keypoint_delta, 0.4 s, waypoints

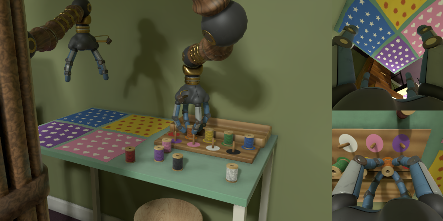R 101 396 1171, 0 100 0, -31 0 95, 40, tips 0 -30 178, 31 0 178, 0 30 178, -30 0 178. L -355 216 1372, 0 100 0, 89 0 -45, 195, tips 0 110 179, 110 0 179, 0 -110 179, -110 0 179. Base. Camera 1232, 0 27 96, 100 0 0

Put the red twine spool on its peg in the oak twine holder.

R500486499501501496498501505t500498501i502500500m500503501r498500501 L500500500 B500500500
